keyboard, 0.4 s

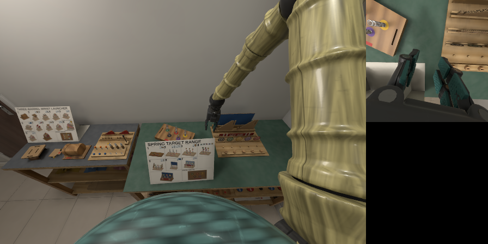R 194 639 584, 0 100 1, 98 1 -20, 42. Base. Camera 1664, 0 71 70, 100 0 0

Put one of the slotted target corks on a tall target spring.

> d80 f19 s38 q5
